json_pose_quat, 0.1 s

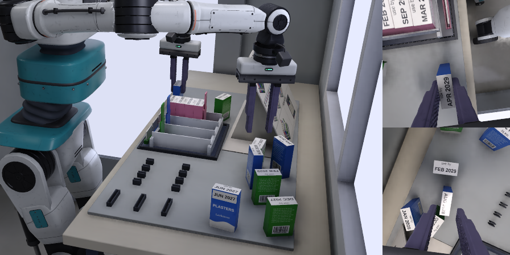R 610 -192 170, 0 0 -100, -97 -24 0, 38. L 338 236 88, -1 0 -100, -100 6 1, 23. Base. Camera 584 -1228 632, -12 90 -42, 99 15 5
{"right": {"position": [0.610, -0.192, 0.170], "rotation": [0.001, 0.788, -0.616, -0.001], "gripper": 0.038}, "left": {"position": [0.338, 0.236, 0.088], "rotation": [0.002, 0.685, -0.728, -0.002], "gripper": 0.023}, "base": [0.000, 0.000, 0.000]}

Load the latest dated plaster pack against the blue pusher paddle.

{"left": {"position": [0.337, 0.236, 0.095], "gripper": 0.021}}
